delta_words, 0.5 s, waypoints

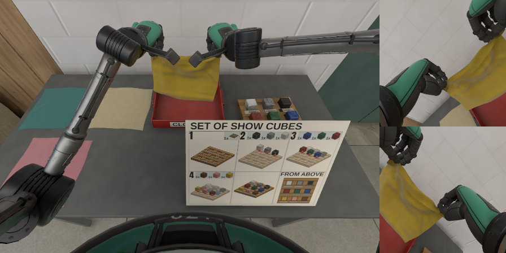R 76 319 507, 1 87 49, -26 -47 84, 0, tips 15 49 121, 22 54 125, 4 54 125, -12 50 122, -28 52 109. L -101 314 508, -1 87 49, -24 47 -85, 0, tips 15 -44 121, 21 -56 125, 5 -53 124, -12 -51 122, -27 -53 109. Base. Head 0 54. Camera 623, 0 82 58, 100 0 0

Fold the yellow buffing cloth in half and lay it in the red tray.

R right 15 down 35 near 33 tipnear 5t503516492i498487494m500493497r500500500l500501500 L right 16 down 36 near 33 tipnear 6 cw 1t502482491i499514494m500506498r500499500l499499500 B500500500 E499500
